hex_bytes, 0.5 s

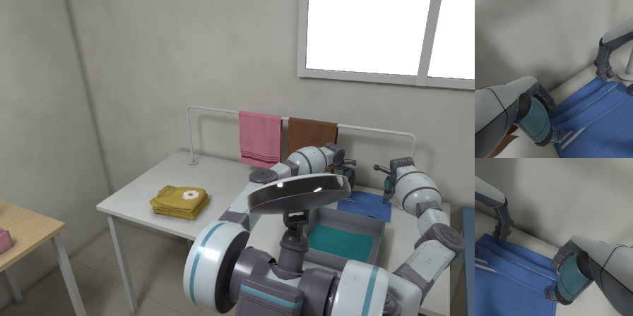R 669 968 1475, -15 99 3, 50 5 86, 45, tips 22 25 154, 30 90 155, 6 90 155. L 512 969 1574, 8 99 -13, -58 -6 -81, 44, tips 21 -26 154, 30 -90 155, 6 -90 155. Base. Camera 1816, -2 44 90, 100 4 0

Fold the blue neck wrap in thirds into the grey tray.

8267CD69D7F57D87689ED80080080080080080080080080083E85C6C082B7EA8039FF800800800800800800800800800800800800
